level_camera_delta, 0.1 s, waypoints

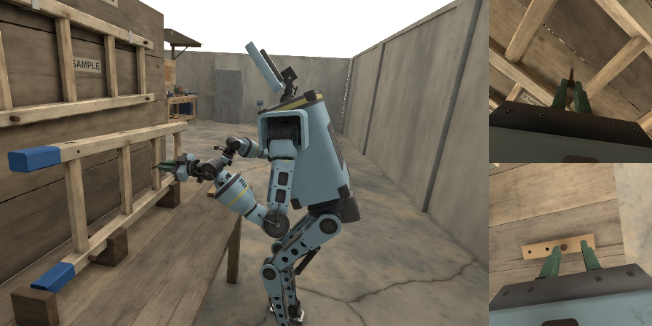R -126 521 1595, -39 92 2, 14 3 99, 38. L -301 320 1031, -96 8 28, -22 45 -87, 14. Base. Camera 620, 2 27 96, 100 -6 0

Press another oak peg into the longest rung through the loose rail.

R504502489501502499500 L488457385524480511486 B500500500
